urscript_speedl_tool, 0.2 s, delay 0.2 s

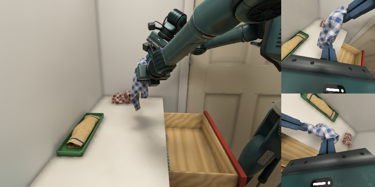R 28 133 811, -55 83 7, -57 -44 69, 3. L 19 190 725, -24 49 84, 96 1 26, 2. Base. Camera 1208, 0 32 95, 100 0 0

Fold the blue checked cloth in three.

speedl(in_tool([0.000, 0.000, 0.000, 0.03, -0.01, -0.60]), a=5) # right
rq_move(250) # right
speedl(in_tool([0.005, -0.017, -0.044, -0.08, -0.10, 0.56]), a=5) # left
rq_move(255) # left
set_base([0.000, 0.000, 0.00])
